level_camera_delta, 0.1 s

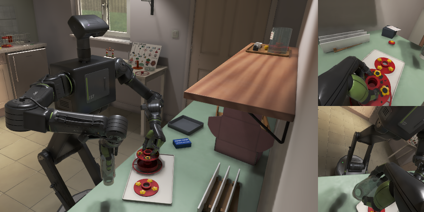R -172 564 764, 0 100 -1, -41 1 91, 47, tips 15 17 124, 21 79 125, 4 80 126, -13 71 121, -27 74 109. L -23 652 985, -45 76 -47, -72 0 69, 22, tips 15 -21 124, 15 -71 125, 6 -44 63, -10 -41 56, -22 -41 51. Base. Camera 741, 2 39 92, 100 -4 0

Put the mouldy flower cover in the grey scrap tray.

R500500500500500500485t503540486i500475495m501483496r500498499l500500500 L506490506500497500485t501486497i502513497m500500500r500498499l500500500 B500500500
